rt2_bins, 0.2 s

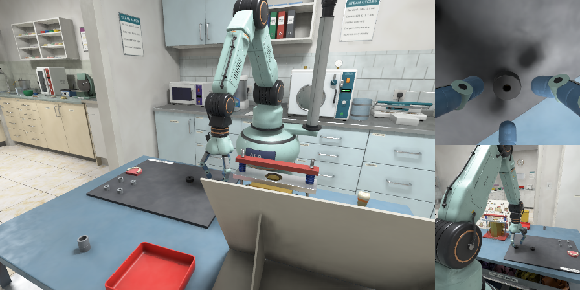R 425 -65 905, 1 -1 -100, -36 93 -1, 51, tips 0 -33 146, 29 17 147, -29 17 147. Base. Camera 1071 222 1262, -86 -39 -32, -41 91 0

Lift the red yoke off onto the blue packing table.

0 131 133 148 129 128 101 162 128 128 128 128 128 128 128 128 128 128 128 128
